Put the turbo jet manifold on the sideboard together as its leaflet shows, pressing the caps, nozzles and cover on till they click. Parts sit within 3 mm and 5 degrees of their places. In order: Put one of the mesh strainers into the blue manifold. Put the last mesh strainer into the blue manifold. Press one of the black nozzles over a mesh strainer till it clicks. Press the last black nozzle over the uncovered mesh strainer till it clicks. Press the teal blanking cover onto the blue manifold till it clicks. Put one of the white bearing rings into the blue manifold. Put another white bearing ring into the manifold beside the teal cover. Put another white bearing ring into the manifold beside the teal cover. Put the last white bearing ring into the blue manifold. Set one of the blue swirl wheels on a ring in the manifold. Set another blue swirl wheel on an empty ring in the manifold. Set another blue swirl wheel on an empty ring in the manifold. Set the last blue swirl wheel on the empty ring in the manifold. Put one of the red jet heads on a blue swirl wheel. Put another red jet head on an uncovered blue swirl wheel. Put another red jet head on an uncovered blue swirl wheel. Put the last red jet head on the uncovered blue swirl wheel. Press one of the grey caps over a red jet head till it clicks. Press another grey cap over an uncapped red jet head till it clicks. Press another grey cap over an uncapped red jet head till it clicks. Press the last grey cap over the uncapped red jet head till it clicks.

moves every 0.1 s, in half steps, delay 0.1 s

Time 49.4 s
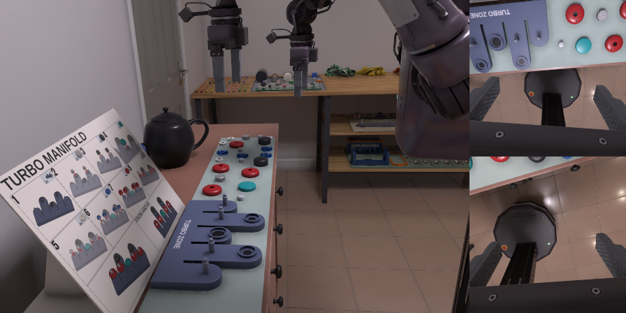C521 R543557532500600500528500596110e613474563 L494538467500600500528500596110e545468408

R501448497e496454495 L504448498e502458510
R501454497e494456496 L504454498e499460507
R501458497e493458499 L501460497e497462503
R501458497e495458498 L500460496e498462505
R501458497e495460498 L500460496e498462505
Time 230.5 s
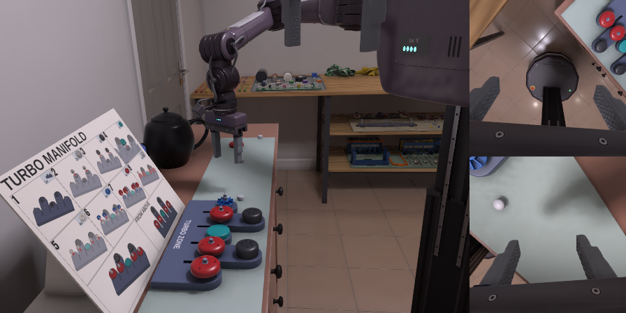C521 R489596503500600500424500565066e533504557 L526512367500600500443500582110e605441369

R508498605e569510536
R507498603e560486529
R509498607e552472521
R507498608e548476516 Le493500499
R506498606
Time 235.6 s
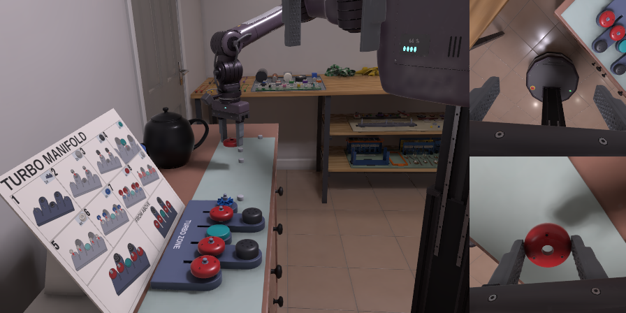C521 R491597526499600500424499565053e548500564 L526512367500600500443500582110e604441369

R499498394
R500498393
R500498393
R499498394
R499498394
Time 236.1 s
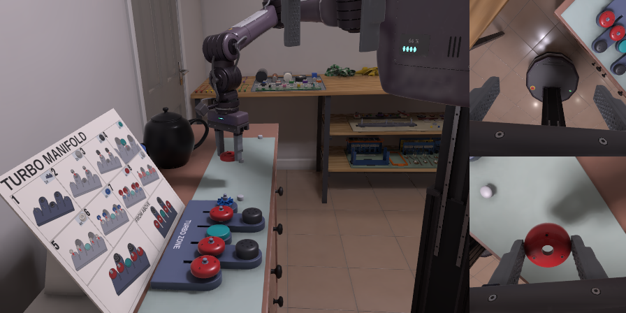C521 R489597497500600500424499565053e528503554 L526512367500600500444500583110e605441369

R499500394
R499502394e423508426
R499506396e431510419
R498516409e444514424
R502530428e456514432
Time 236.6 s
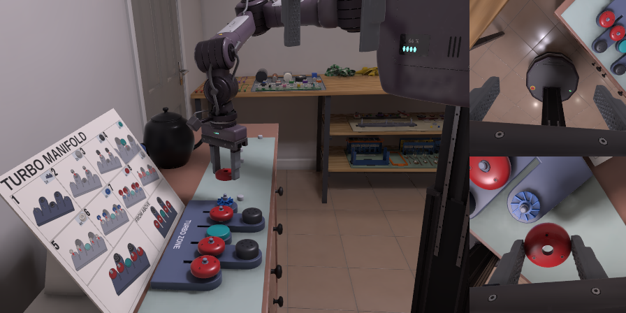C521 R488599469500600501424500565053e510506535 L526512367500600500444500583110e605441369

R501530456e473514453
R502526484e489512479
R503516497
hold
hold
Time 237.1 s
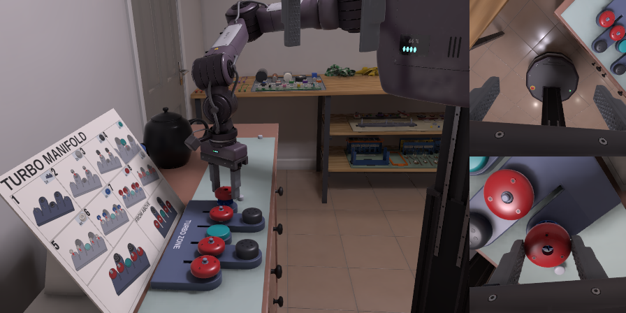C521 R488605463500600500424500565053e506509529 L526512368500600500444500583110e605441369

hold
R501500497
R500502496
R501506497
R502508499
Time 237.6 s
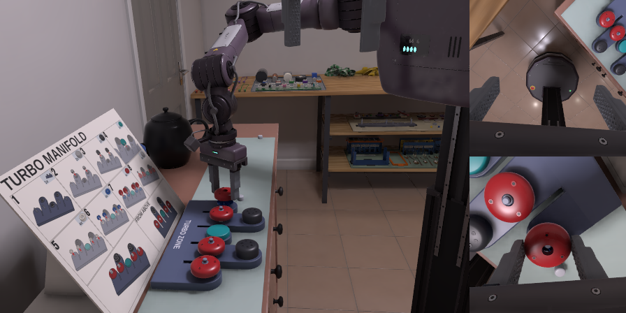C521 R488606462500600500424500565053e506509528 L526512367500600500443500582110e605441369

R502508499
R504506498
R504508500
R503510501500500500510
R502508499500500500509
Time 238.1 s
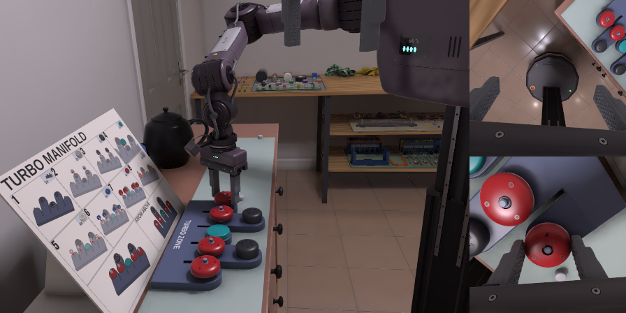C521 R488609462500600500424500565053e506510527 L526512367500600500444500583110e605441369

hold
hold
hold
hold
hold
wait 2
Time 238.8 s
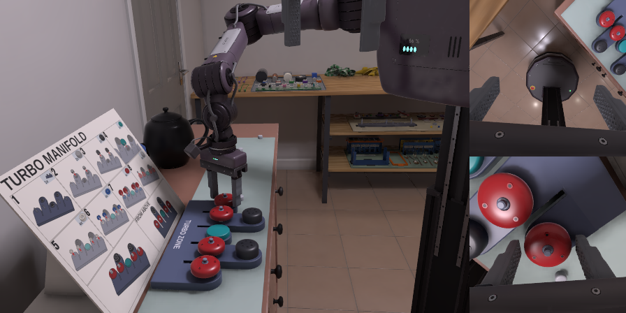C521 R488610462500600500424500565062e505510527 L526512367500600500443500582110e605441369

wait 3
R504474500
R506448504500500500476
R515438520
R525442539500500500468
R536470559500498500500
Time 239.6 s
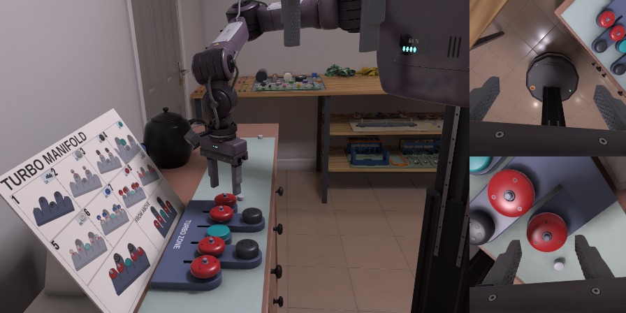C521 R489599465500600500424500565048e509506534 L526512367500600500444500583110e605441369

R541504565
R533534551
R518548527
R508544509
R502530499
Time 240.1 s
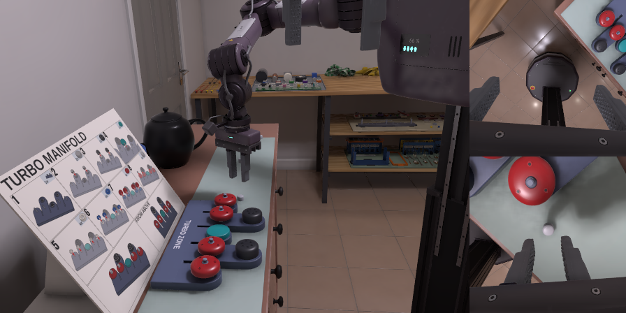C521 R497603477500600500424500565030e516507543 L527512368500600500443500582110e604441369

R504514498
hold
hold
hold
R502520499
